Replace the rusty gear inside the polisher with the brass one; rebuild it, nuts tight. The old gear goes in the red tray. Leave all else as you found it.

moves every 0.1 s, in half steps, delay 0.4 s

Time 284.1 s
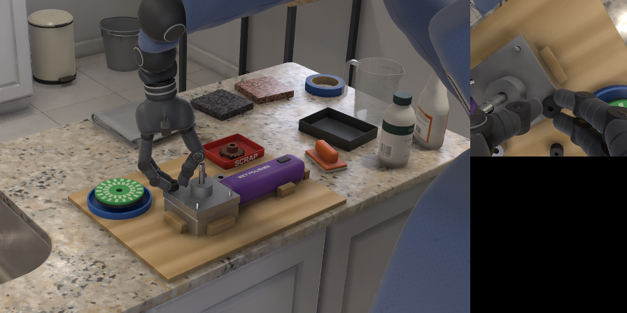C529 R479698588514599499401514501011t500482677i515515678m485516678e571588618

R497486495508556499500e496524514
R496478497502510500500m500492498e497512506
R498482500494456501500m500491497e501492496
R502488498490418503500t500498501m500495498e502480488
R503496496488402502500t500495502m500501500e500480486
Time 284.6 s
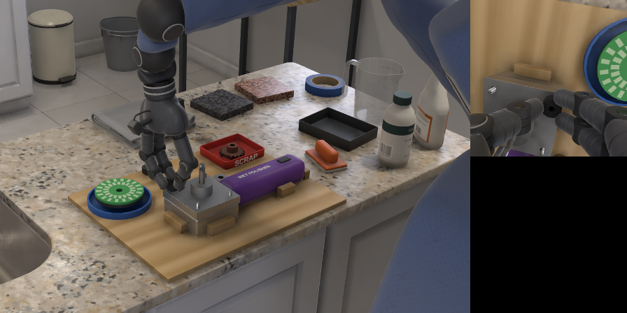C529 R479698587514599499431511572011t500483676i515515678m485519680e570589619

R500498498488398502500t500494502m500504501
R498498500488398502500
R500498500486398502500e498476484
R500498500486398500500
R498496500488398502500
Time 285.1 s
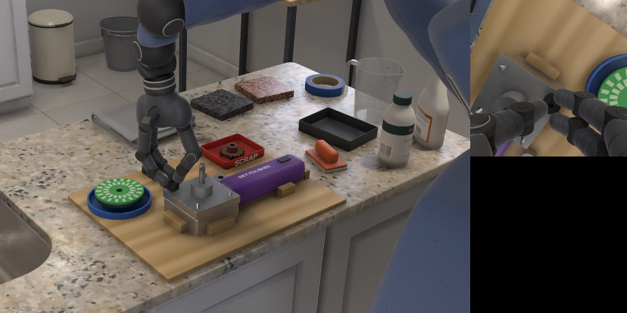C529 R479695587514599499404514525005t500486676i515515678m485512677e571587617

R498500498488400502500e499476478
R498498500488400502500
R498496500486398502500
R498496498486398502500e498474473
R496498497488398502500
